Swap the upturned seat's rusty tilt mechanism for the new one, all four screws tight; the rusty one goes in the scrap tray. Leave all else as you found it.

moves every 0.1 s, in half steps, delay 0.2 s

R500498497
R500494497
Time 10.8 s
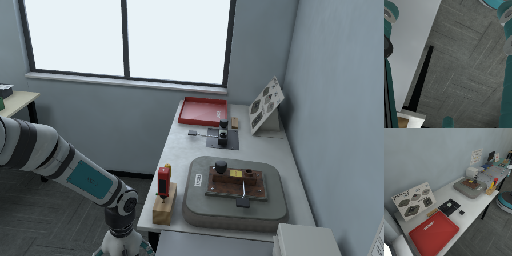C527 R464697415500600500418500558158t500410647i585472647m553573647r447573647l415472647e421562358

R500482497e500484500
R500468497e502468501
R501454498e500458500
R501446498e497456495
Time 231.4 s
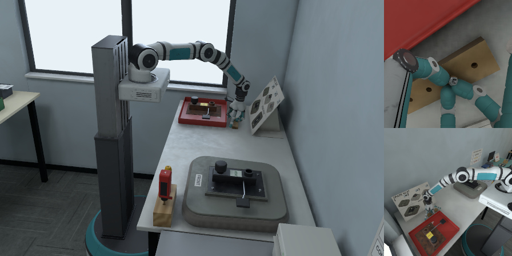C527 R583735745491600502599509494008t500489632i606466636m507510633r493510632l392465634e521612697

Ri502499499m499499499l499499499
Rt500499500i501500500m500500501
Rt500496500i503499497m502503500r498503500l496499496
Rt500493500i505499496m504505500r496506500l495499496
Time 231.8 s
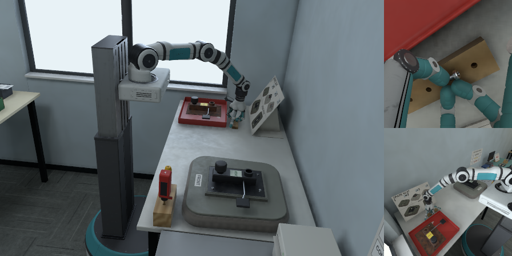C527 R583735745491600502599509494007t500489633i606466635m507509633r493509632l394466635e521612697

hold
Ri506498494r498503501
Ri504498496l496499496
Rm500501500l497499497
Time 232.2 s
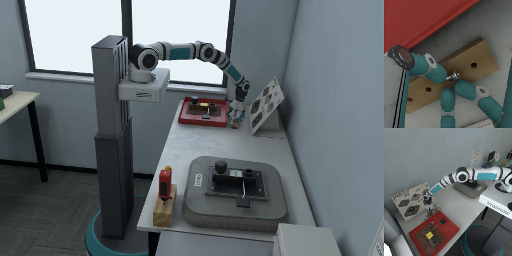C527 R583735745491600502599509494017t500483633i609465633m510513633r490514632l391465633e521612697

Ri504499496
Ri503499497l496498496
hold
Ri503499497l497499497
Rl500500499
R498494499t500498500m501501500r499501500
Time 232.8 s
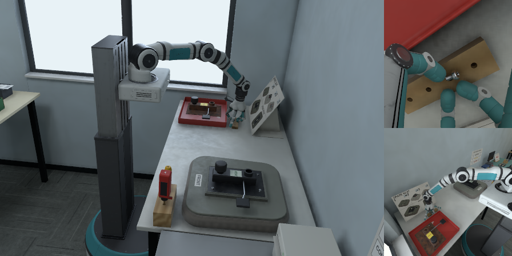C527 R583735745491600502599509494020t500482632i611464631m511515633r489515633l388463630e521612697

R498488499l499500499
R497482497m501501500l498499498
R497478497l498499498
R498476499498506499500l496499496
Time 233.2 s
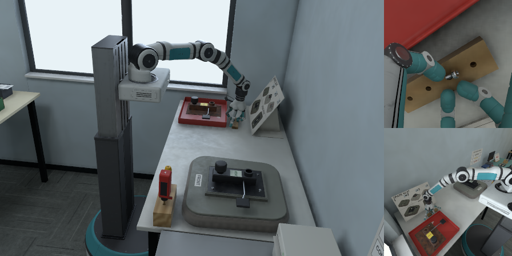C527 R583734745491600502599509494022t500481633i612464630m511515633r489515633l391464632e520611697

R498478499498518499500
R497484497496534499500
R498486499496550499500
R497488500496562499500
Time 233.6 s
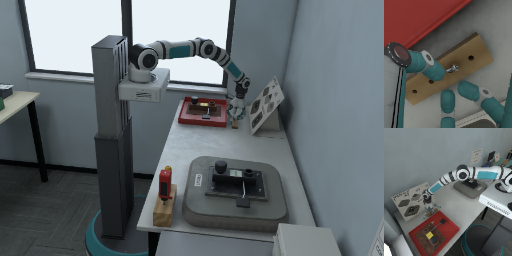C527 R583730745492600502599508488023t500480632i612464630m512516633r488516633l390464632e520607697

R497488500495568496500
R496490502495568496500
R496492505495568496500
R496496505497568497500
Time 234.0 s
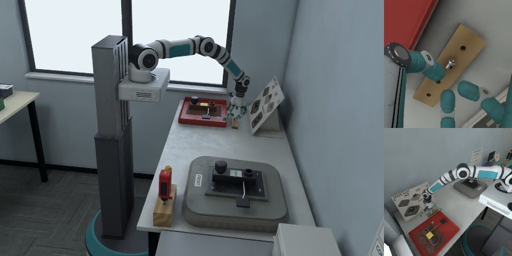C527 R583728745494600501585506448023t500480632i612464630m512516633r488516633l390464631e520604697

R498496506498568496500
R498498506498568496500
R496500507497566497500
R496500505498558499500
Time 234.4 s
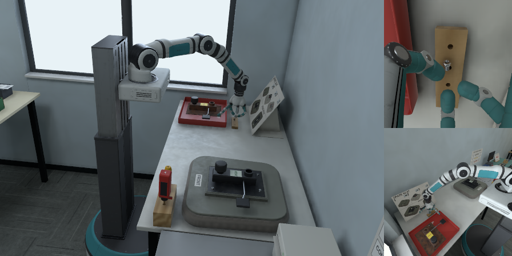C527 R583728746497600501549503413023t500480632i612464630m512516633r488516633l389464631e519602698

R496498505500546497500
R497498503500528497500
R497498500500512500500
R498498499500502500500
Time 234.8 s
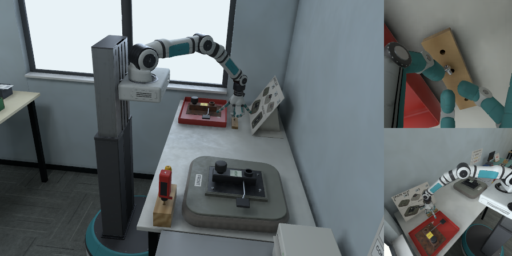C527 R582728748499600501508501400023t500480632i612464630m512516633r488516633l389464631e518602699

R498496499
hold
R497506497501502498500
R494522498500506497500
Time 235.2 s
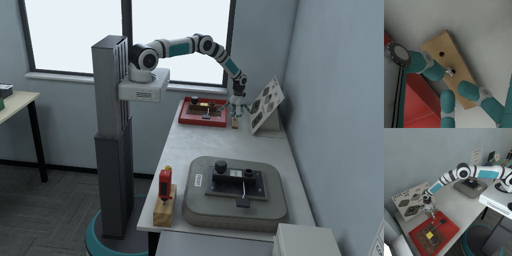C527 R582728748499600501503501400023t500480632i612464630m512516633r488516633l389464631e518603699

R494530498498506499500
R496528499
R498520499
R497514497
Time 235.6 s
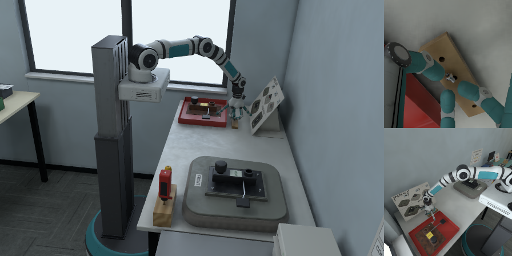C527 R582733748500600500500500400023t500480632i612464630m512516633r488516633l389464631e518606700

R498506499
hold
Rr500501500
hold
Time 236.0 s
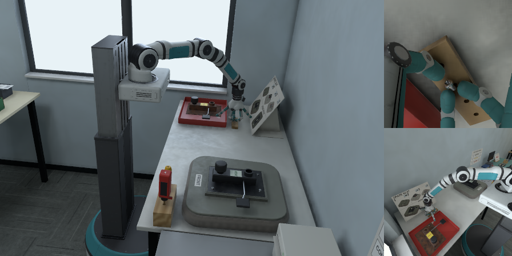C527 R582736748500600500500500400023t500480632i612464630m511516632r488515633l389464631e518609700

hold
R497500497t500503500i501500499m498497500r502497500l498499498
Rt500505500m497496500r503496500
hold
Rt500504500m497496500r503496500
Rt500504500m497496500r503496500
Rt500504500
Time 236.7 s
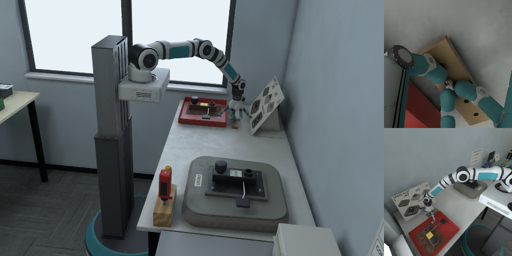C527 R582736748500600500500500400015t500485632i611464631m509513632r491513632l389464631e518609700

Rt500504500m500501500r500501500
Rt500505500
Rt500500499i501499499m498499499r502499499
Ri500499500l501500500
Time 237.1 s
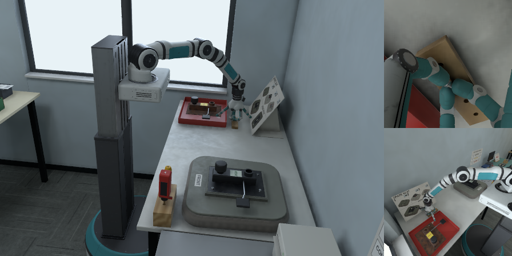C527 R582736748500600500500500400008t500489632i611464631m508509632r492510633l389464631e518609700

Ri499500501l501500501
Rl501500501
hold
Ri499501501
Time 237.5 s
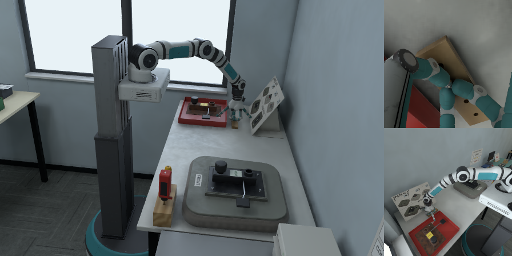C527 R582736748500600500500500400008t500489632i611464631m508509632r492509632l392465633e518609700

hold
R498498499
R498496499i499500500
R497492497i499500501
R497488497i498501502
R498484499i497501502
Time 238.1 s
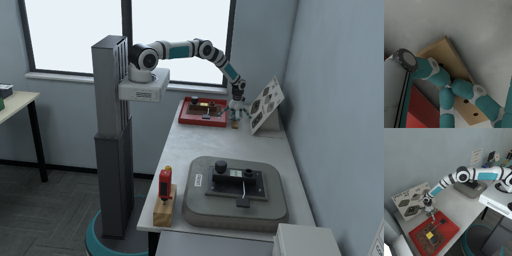C527 R582736748500600500500500400007t500489631i609465633m508509632r492509632l391464633e518609700

R498482499i500500499
R498482499i501500499
Ri499500500
Ri498500501
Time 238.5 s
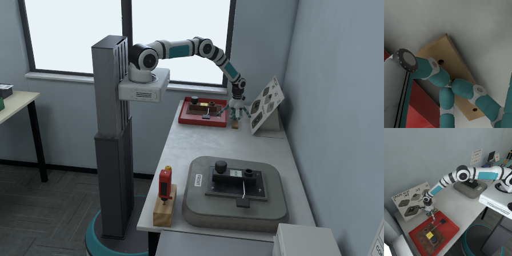C527 R582733748500600500500500400007t500489631i606466635m508509632r492509632l391464633e518607700

hold
hold
R493476486500498500500
R489454470500494500500
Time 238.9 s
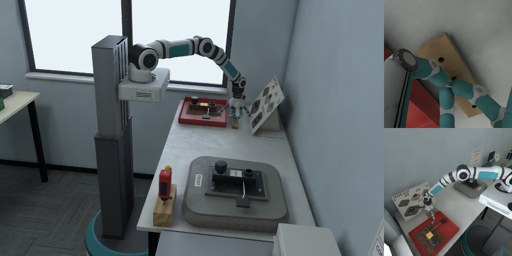C527 R582732748500600500500500400007t500489631i605466635m508509632r492509632l391464633e518606700

R482446440501490498500
R474454413500486500500
R470460396500482500500
R470468393500478500500
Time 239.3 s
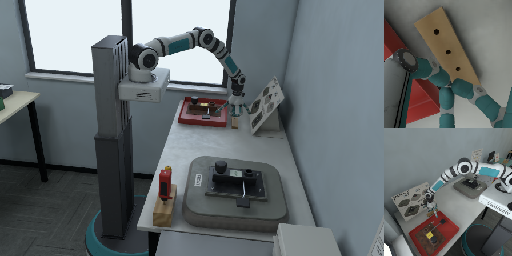C527 R579724739501600501505501400007t500489631i605466635m508509632r492509632l391464633e518594697

R468474392499476502500
R468478392499476502500
R468480392499474502500
R468482389497474500500
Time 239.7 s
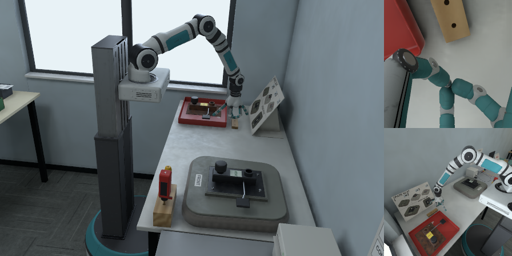C527 R573718717500600501522501402007t500489631i605466635m508509632r492509632l391464633e518576687

R468484389498472499500
R468484392500470500500
R468486392499470502500
R468488392499470502500
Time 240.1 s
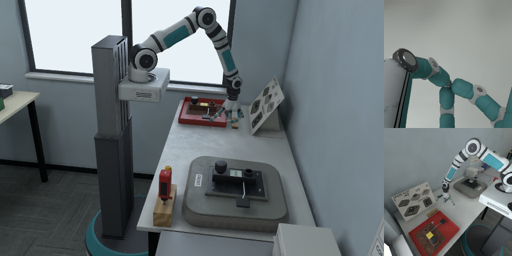C527 R567715693501600501541500409007t500489631i605466635m508509632r492509632l391464633e517565675

R467488391500468500500
R468488389498468499500
R468490389497468500500
R467490391499468502500
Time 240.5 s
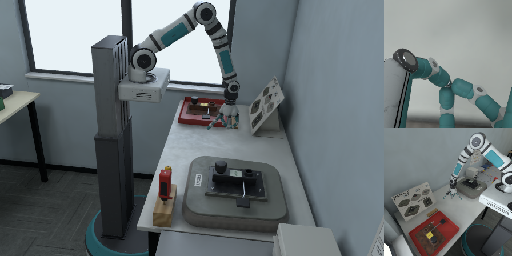C527 R560712670500600501561501421007t500489631i605466635m508509632r492509632l391464633e517559662

R468490392500470500500
R467492391500470500500
R468492389497470500500
R468494389497470500500
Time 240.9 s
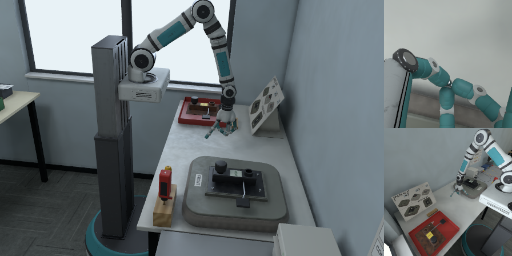C527 R554711647500600501578501437007t500489631i605466635m508509632r492509632l391464633e515554648

R467494391500470500500
R468494389500472500500
R468496389497474500500
R468498392497474500500
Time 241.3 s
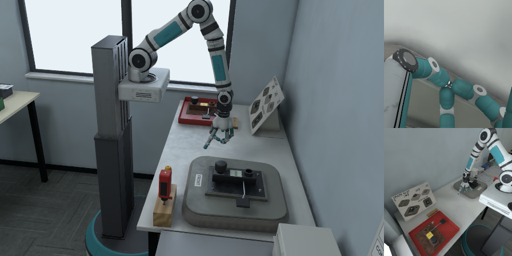C527 R548709623500600501590500456007t500489631i605465635m508509632r492509632l391464633e512552633

R468498392497476500500
R470498390499478502500
R470500390500480500500
R470502396498482499500
